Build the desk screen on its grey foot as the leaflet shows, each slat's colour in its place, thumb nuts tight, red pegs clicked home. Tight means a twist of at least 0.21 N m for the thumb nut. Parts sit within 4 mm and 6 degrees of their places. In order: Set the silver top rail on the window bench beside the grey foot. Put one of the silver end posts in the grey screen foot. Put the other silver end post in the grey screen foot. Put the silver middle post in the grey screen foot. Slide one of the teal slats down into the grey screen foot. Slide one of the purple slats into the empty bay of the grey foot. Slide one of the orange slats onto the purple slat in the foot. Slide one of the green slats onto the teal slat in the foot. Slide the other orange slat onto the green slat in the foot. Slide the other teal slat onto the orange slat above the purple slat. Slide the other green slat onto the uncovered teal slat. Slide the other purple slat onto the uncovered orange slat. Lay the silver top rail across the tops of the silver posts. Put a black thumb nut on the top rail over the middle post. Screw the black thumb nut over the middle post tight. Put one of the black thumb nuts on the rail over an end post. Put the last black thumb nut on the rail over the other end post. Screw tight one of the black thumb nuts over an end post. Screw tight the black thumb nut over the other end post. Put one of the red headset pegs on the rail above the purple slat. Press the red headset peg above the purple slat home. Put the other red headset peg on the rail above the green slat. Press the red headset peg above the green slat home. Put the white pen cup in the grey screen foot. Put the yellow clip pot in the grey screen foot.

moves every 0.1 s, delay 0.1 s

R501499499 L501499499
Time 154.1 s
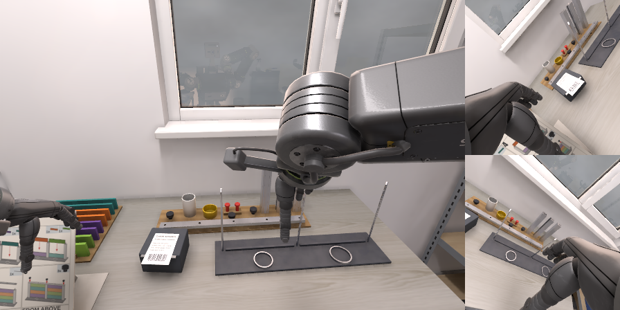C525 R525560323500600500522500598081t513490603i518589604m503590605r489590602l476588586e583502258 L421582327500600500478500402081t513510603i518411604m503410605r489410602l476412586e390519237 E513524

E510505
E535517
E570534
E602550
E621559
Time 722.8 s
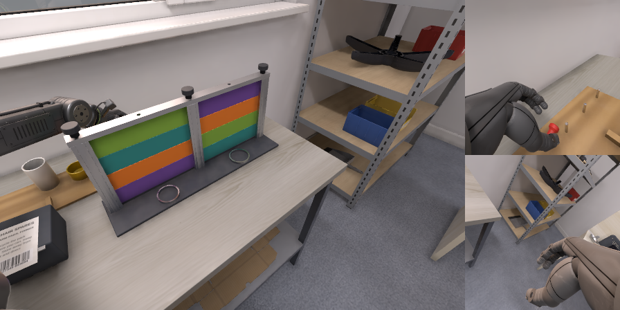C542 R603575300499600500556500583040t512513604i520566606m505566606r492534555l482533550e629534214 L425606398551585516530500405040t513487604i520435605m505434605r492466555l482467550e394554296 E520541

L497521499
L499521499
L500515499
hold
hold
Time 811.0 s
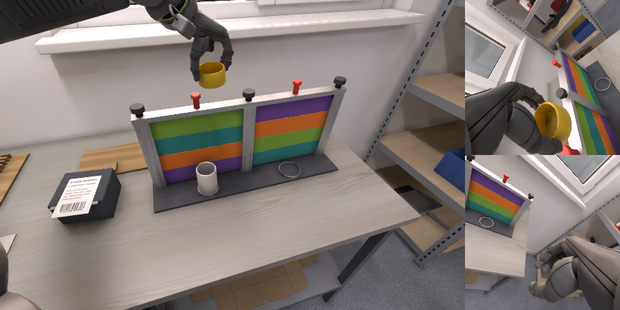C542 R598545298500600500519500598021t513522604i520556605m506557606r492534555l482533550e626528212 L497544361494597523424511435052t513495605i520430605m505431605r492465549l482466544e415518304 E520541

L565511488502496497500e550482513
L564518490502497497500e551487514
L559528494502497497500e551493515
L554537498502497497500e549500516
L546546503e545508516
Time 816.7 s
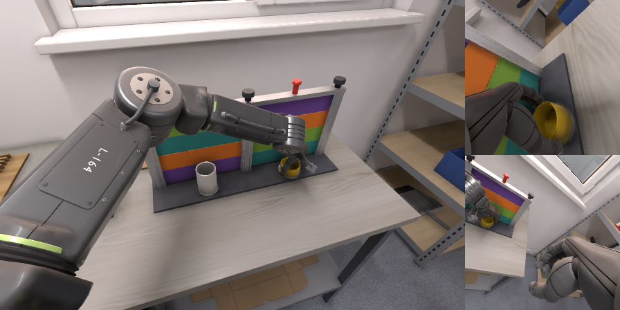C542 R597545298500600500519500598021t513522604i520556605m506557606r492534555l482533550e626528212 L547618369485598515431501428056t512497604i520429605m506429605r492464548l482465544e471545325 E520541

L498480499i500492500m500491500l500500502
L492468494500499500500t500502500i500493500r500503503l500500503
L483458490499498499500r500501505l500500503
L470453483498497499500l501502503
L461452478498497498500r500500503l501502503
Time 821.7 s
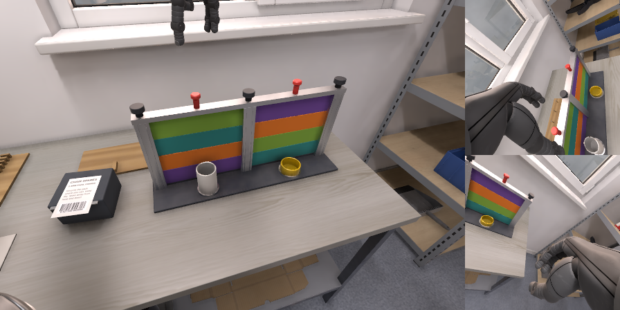C542 R598545298500600500519500598021t513522604i520556605m506557606r492534555l482533550e626528212 L490523346500600501452500412070t512502604i520420606m506420605r492466555l482468550e416506293 E520541

hold
hold
hold
hold
hold
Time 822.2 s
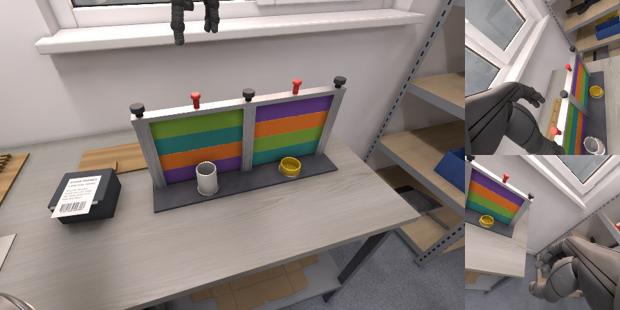C542 R598545298500600500519500598021t513522604i520556605m506557606r492534555l482533550e626528212 L490523346500600501452500412070t512502604i520420606m506420605r492466555l482468550e416506293 E520541

done
